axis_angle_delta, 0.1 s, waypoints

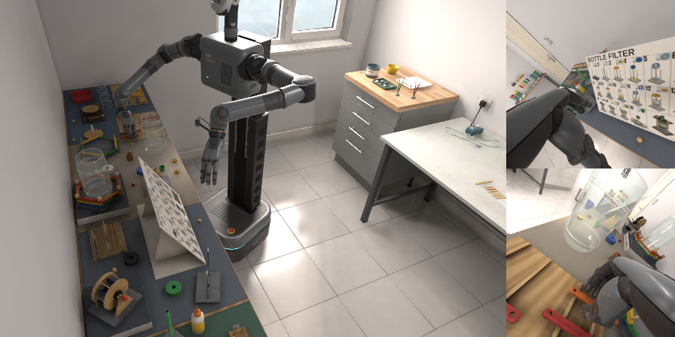R 380 -434 29, 0 -1 -100, 44 90 -1, 20, tips 17 29 123, 25 65 125, 6 65 124, -13 41 66. L 544 340 272, 0 1 -100, -87 -50 0, 96, tips 17 13 122, 29 -106 123, 6 -107 125, -18 -107 121. Base. Camera 1332 1135 1143, -64 -47 -61, -63 78 6

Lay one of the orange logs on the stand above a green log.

right position: 0.0 0.0 -1.0; rotation: -0.41 0.07 -0.91 0.3; gripper: 2.0; thumb: 0.0 -0.2 0.0; index: 0.0 0.1 0.0; middle: 0.0 0.0 0.0; ring: 0.0 0.0 0.0
left position: 0.0 0.0 0.0
base: 0.0 0.0 0.0
